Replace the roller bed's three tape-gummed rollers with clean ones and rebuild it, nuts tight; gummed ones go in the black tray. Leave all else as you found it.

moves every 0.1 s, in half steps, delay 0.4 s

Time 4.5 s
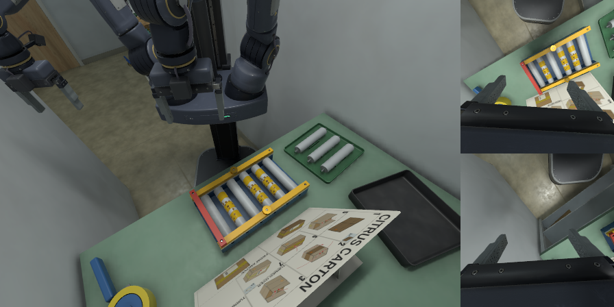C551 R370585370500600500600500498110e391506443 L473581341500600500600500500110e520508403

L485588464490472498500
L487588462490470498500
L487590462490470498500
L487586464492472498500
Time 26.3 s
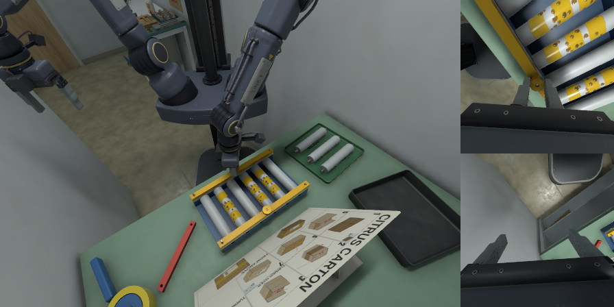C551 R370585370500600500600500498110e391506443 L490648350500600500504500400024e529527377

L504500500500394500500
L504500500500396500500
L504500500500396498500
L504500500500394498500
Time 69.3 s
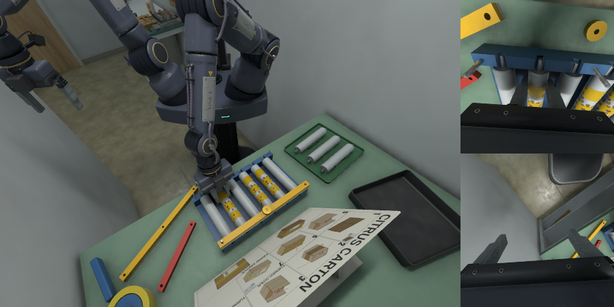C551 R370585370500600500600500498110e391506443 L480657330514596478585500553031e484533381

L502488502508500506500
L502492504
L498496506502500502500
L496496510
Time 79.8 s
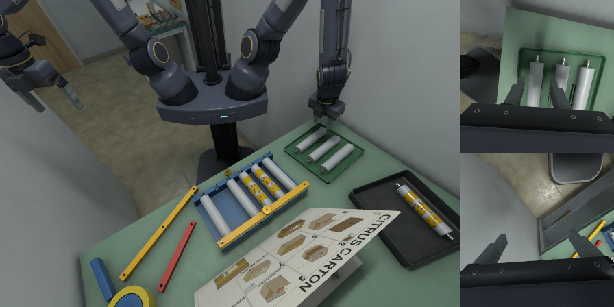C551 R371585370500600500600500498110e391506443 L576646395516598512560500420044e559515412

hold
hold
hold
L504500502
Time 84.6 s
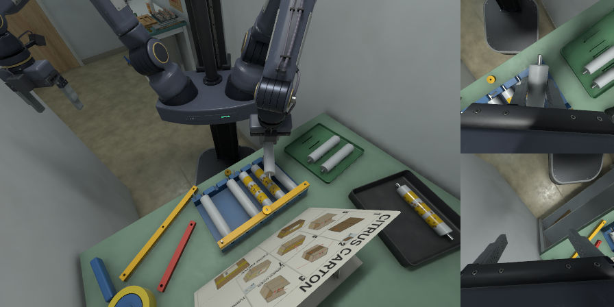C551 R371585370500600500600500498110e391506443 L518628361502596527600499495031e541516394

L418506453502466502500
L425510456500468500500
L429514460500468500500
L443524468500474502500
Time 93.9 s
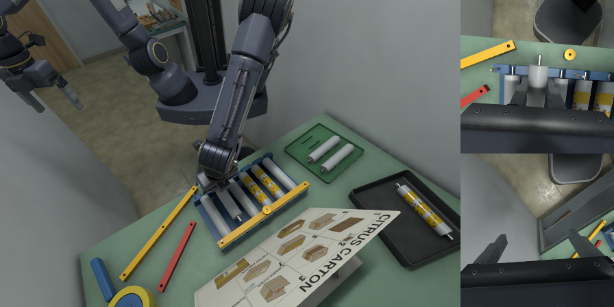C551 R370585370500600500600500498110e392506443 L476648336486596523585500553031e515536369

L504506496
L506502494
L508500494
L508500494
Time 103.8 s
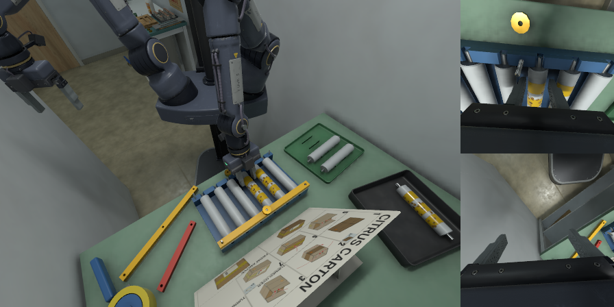C551 R370585370500600500600500498110e391506443 L502656344514597478584500554039e493525384

L502498500500500500461
hold
hold
hold
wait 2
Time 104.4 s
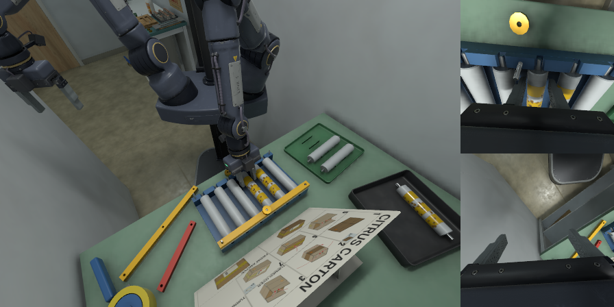C551 R370585370500600500600500498110e392506443 L502657344514597478584500554039e492527383

hold
L500494502504500504500
L500488502508502506500
L500484502510502508500
L500484502510500508500
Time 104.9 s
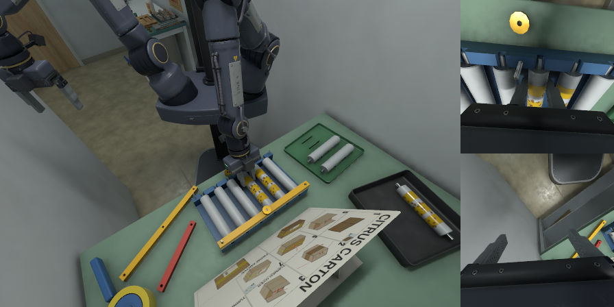C551 R370585370500600500600500498110e391506443 L502657344514597478584500554031e493527383

L500484502510500508500
L502486502508500506500e552496492
L502490502506500504500
L500492504
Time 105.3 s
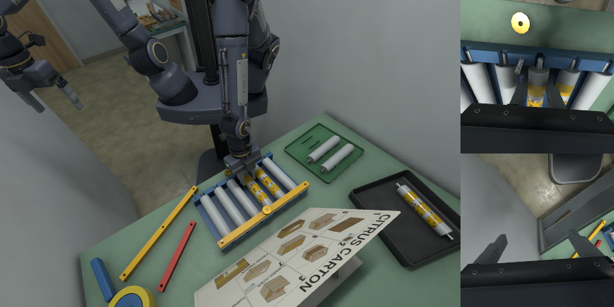C551 R370585370500600500600500498110e391506443 L502655344511598483585500553031e501525382

L496494508
L494496512
L492496514
L492496516
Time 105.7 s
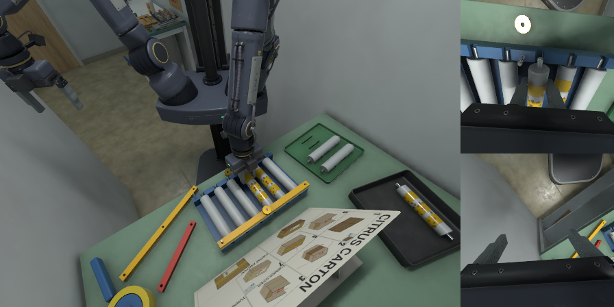C551 R370585370500600500600500498110e391506443 L502652344506599490584500554031e512523380

L492496516
L494492514
L496474510
L498454506498500498500
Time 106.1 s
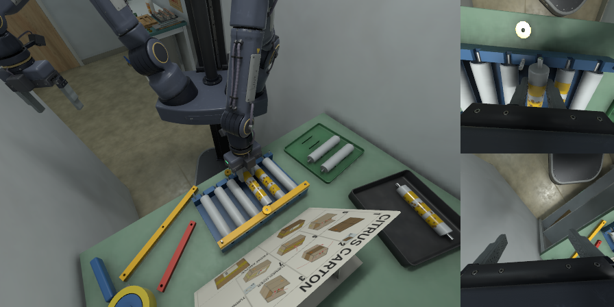C551 R370585370500600500600500498110e391506443 L500652346506599490584500554031e511522382

L498438504496500498500
L500432504496500498500
L508434504496502498500
L520440503
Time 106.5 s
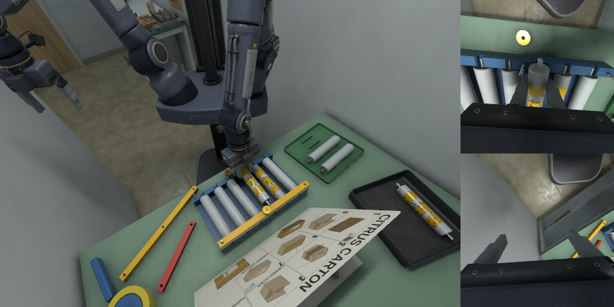C551 R370585370500600500600500498110e391506443 L499649348506599490584500554031e510520384

L544454505498502498500
L568470506498504498500
L584482507498504498500
L592488507498504498500
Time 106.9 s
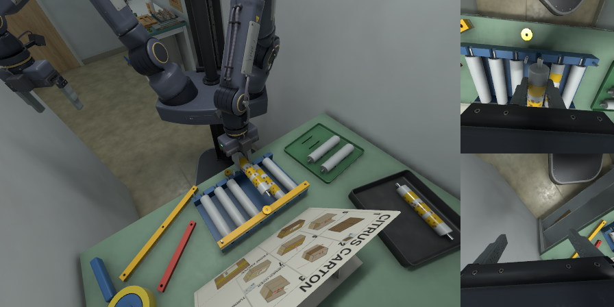C551 R370585370500600500600500498110e391506443 L499635349508599487585501553031e515512395

L600492507498506498500
L602496507498506498500
L604496505498506498500
L604498503498506498500
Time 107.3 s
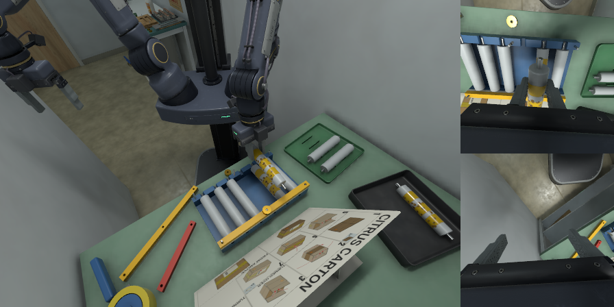C551 R370585370500600500600500498110e391506443 L512628350508599485586500551031e526508403

L606498495496506498500
L606498487496506498500
L603498481498506498500
L601498475498506498500
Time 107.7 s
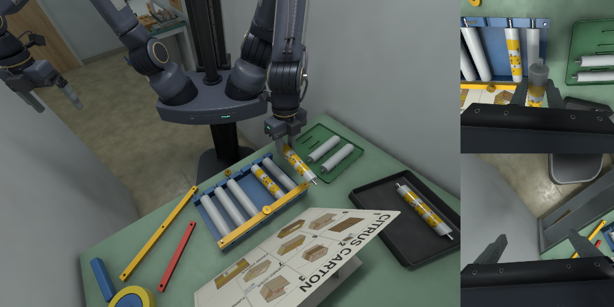C551 R371585370500600500600500498110e391506443 L535627351508598484588500547031e538508409

L601498467496508498500
L599498461496508498500
L595496455496506498500
L590498449496506498500
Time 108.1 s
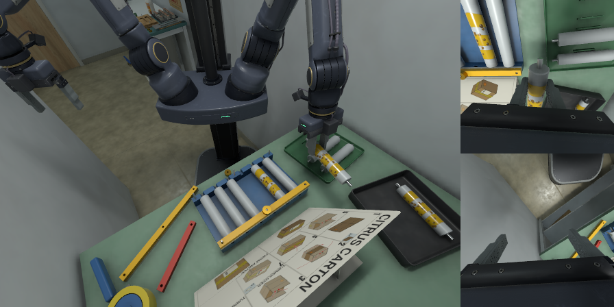C551 R371585370500600500600500498110e391506443 L555627349508598482590501543031e547510410

L584502447496506498500
L584506445496506498500
L580514447496506498500
L573524454496504498500
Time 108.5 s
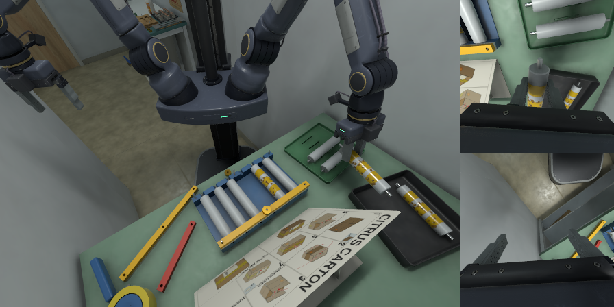C551 R371585370500600500600500498110e391506443 L580627339508598479593501538031e555516405

L563536460498504498500
L551546466498504498500
L535556475
L526560485498502498500
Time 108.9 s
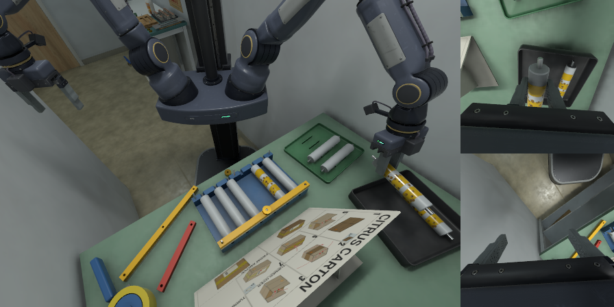C551 R371585370500600500600500498110e391506443 L598629327507597477594501533031e564525396

L514550492
L504538498
L498520502
L498504502
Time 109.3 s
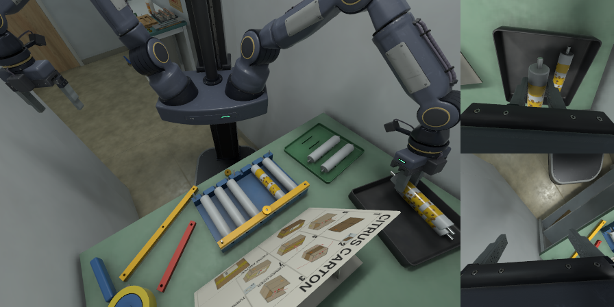C551 R371585370500600500600500498110e392506443 L610639320507597476595501531031e571538388

hold
hold
hold
hold
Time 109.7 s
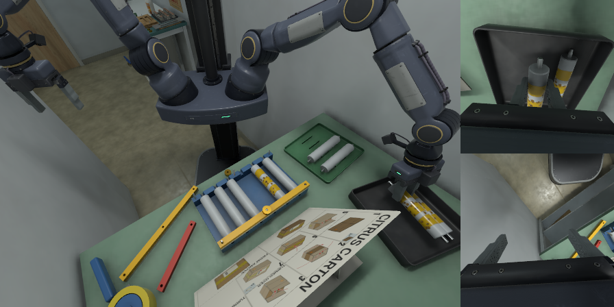C551 R371585370500600500600500498110e392506443 L612649318507597476595500530031e573545385

hold
L496496502
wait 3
L504512504498498500500
L508528506498496500500
L506536506
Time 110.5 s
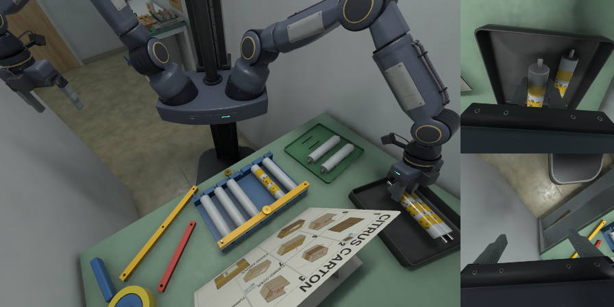C551 R371585370500600500600500498110e392506443 L611648318507597476595500530031e573544385

L502536504
L500530502
L500520502
L500512502
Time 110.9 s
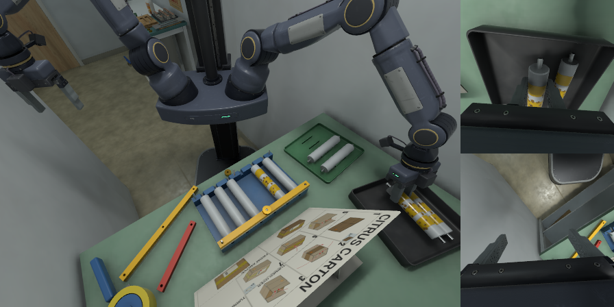C551 R371585370500600500600500498110e391506443 L613653319508597475595501532031e574546385

L500510502
hold
hold
hold
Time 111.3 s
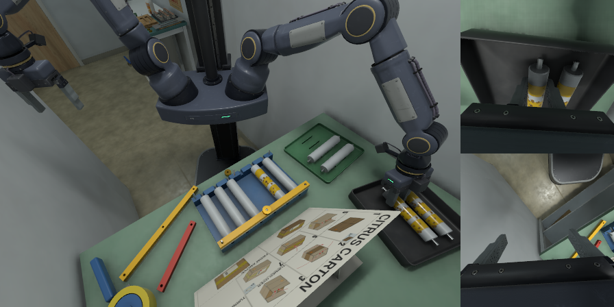C551 R371585370500600500600500498110e392506443 L613659319508597475595501532031e575551383

L498498502500498500513
hold
hold
L500498502
hold
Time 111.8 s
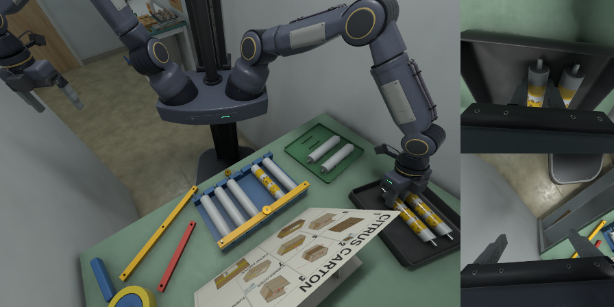C551 R371585370500600500600500498110e391506443 L613660319508597475595500532031e576552383

hold
L498488502
L498470502
L500452502
L500444504500502500500
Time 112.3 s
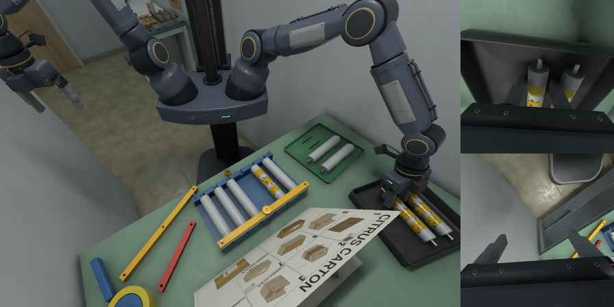C551 R371585370500600500600500498110e392506443 L613660319508597475595500533044e576552383

L492446514502508500500
L483450531506518502500
L476458551510528502500
L468466567514536502500
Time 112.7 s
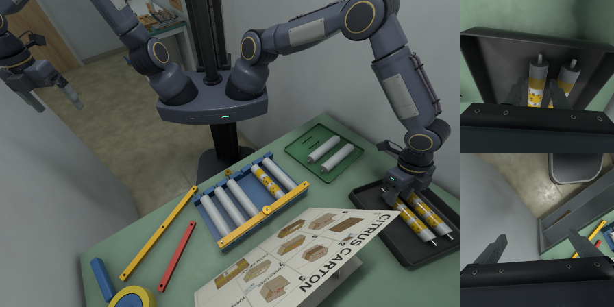C551 R371585370500600500600500498110e391506443 L613655319508597475595500533044e575548384

L464478577516542502500
L461486585518546501500
L459490593520552499500
L457494599522554497500
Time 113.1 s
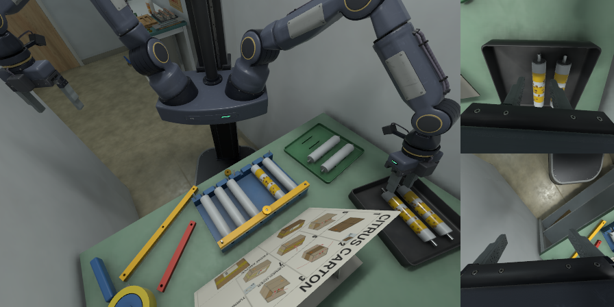C551 R371585370500600500600500498110e391506443 L611645324505597478597500523044e573539390

L459498599522554495500
L459500597520554493500
L463504593518552491500
L465506589516548490500
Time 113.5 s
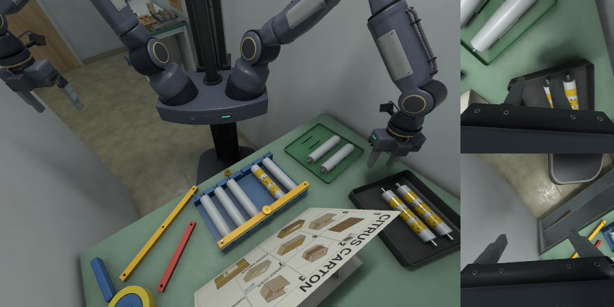C551 R371585370500600500600500498110e391506443 L601641344499600491599500485044e572530399

L467512585514546490500
L470518575512542490500
L476524559510534490500
L485528538506522494500
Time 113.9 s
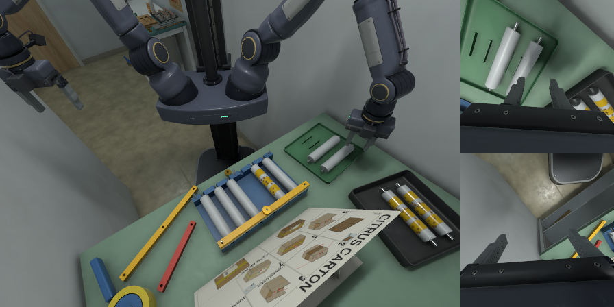C551 R371585370500600500600500498110e391506443 L593641365504600505585500447044e568522406

L493522518504510498500
L498510508
hold
hold
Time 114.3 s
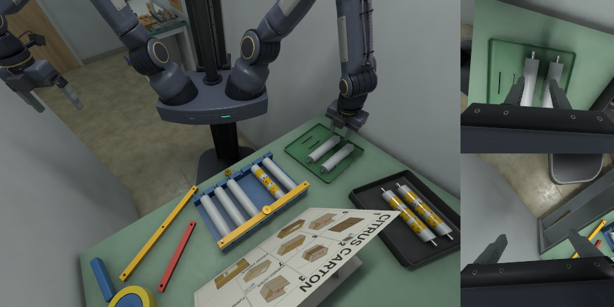C551 R371585370500600500600500498110e391506443 L586645381515598511564499423044e563519409

hold
hold
hold
L500500502
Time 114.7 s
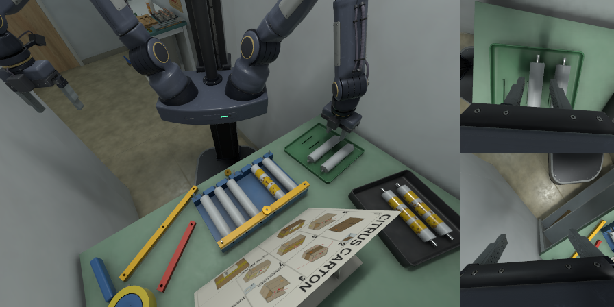C551 R371585370500600500600500498110e391506443 L585648383516598513560500420044e564520406

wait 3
L500518502
L500538502
L500544502
L500542502
L498534502e507524474
L498522502498502498500e505518482
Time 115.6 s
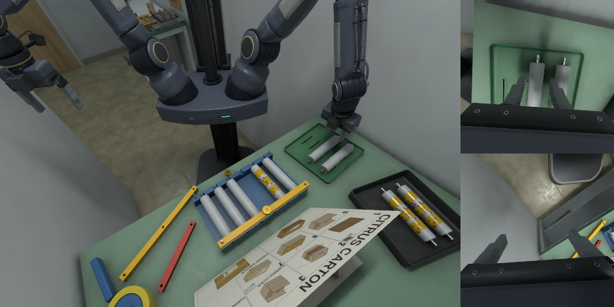C551 R371585370500600500600500498110e391506443 L585650383516598513560500420044e564521405

L500512502e504508490
L500502502500500500500e500504496
hold
hold
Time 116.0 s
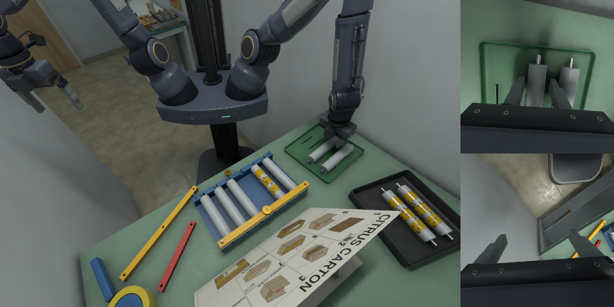C551 R371585370500600500600500498110e391506443 L585659383516598513560500420044e566527397

L498500502500500500460
L500500502500500500460
L500498502500500500460
hold
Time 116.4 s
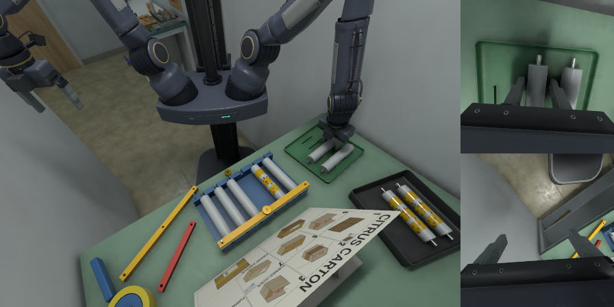C551 R371585370500600500600500498110e391506443 L585661383517598512560500420044e567528396

hold
L500500500500500500466
L500496500
L500480500
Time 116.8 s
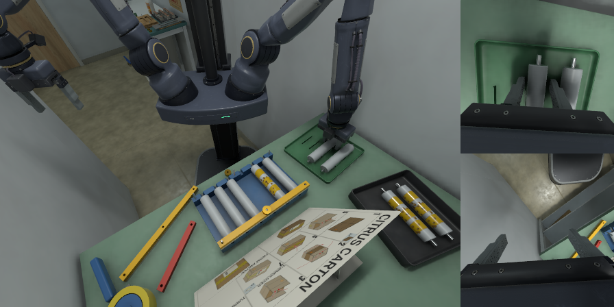C551 R371585370500600500600500498110e391506443 L585661383517598512560500420044e567528396

L500460502
L498446504
L498442502
L494440498500498500500
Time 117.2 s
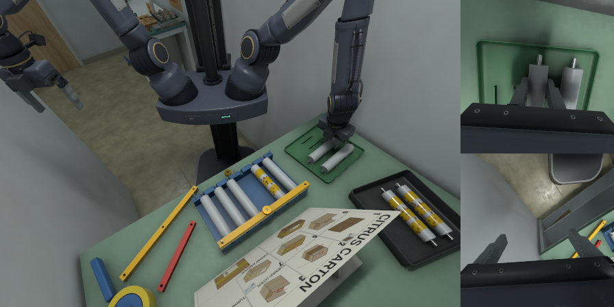C551 R371585370500600500600500498110e391506443 L585660383517598513560500420031e567528396

L486440496500494500500
L474440493500488500500
L464442489500480500500
L449448484502474498500
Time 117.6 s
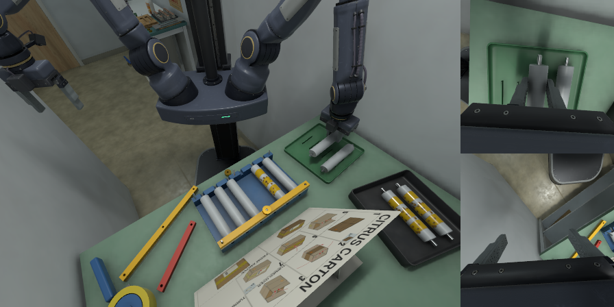C551 R371585370500600500600500498110e391506443 L585650383517598512560500420031e564521405

L437456478502470498500
L427464474502464500500
L421472472502460500500
L413478471502458500500
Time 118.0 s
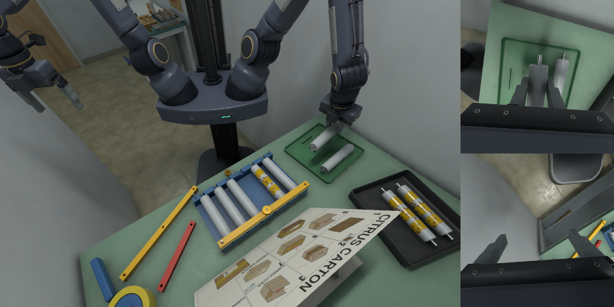C551 R371585370500600500600500498110e391506443 L580637381516598514567500426031e559514414

L409484469502456500500
L405490467502452500500
L401494465504452500500
L399496465504452500500
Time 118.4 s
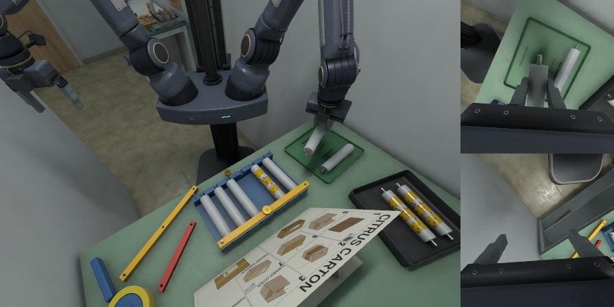C551 R371585370500600500600500498110e391506443 L567630376514597519582499443031e554512414

L401500465502452500500
L405502467502452500500
L405502465502452502500
L409504467502456502500
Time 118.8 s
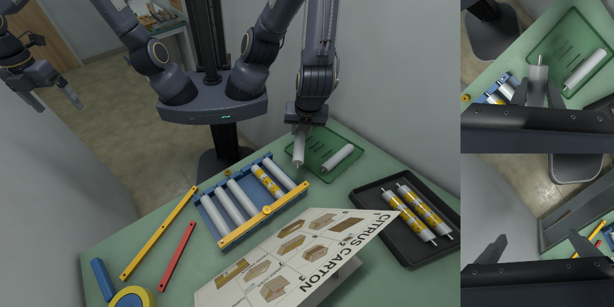C551 R371585370500600500600500498110e391506443 L544627367506597525598499478031e550513406

L411508469502458502500
L417512471500460502500
L423516470500462502500
L439528476500468502500
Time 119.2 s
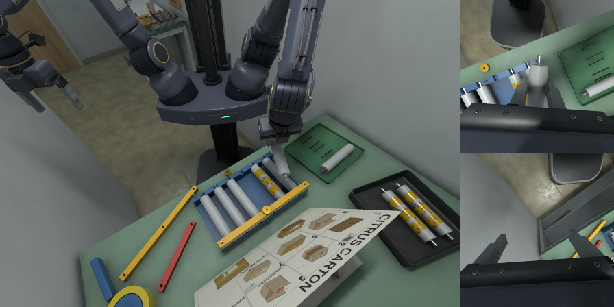C551 R371585370500600500600500498110e392506443 L522627359497596528599499515031e543516395

L459542483500478502500
L480550493502488502500
L496550498504496504500
L502546500504500504500
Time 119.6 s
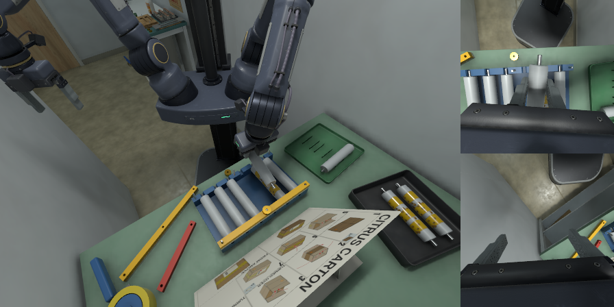C551 R370585370500600500600500498110e392506443 L505629353488595528591499541031e536519387

L504538500
L502520502500500502500
hold
hold
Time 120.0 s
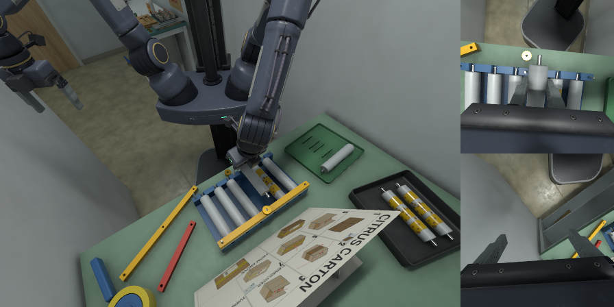C551 R370585370500600500600500498110e392506443 L497640350483594528584499554031e532526379

hold
hold
L502502500
L504508500
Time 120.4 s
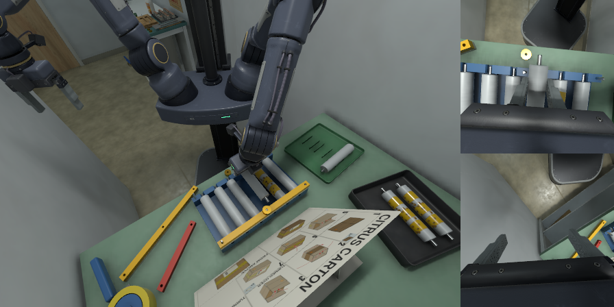C551 R370585370500600500600500498110e392506443 L498646350481594529584500554031e533530375

L504510500
L502510500
L502508500498502498500
L504508498
L504508498
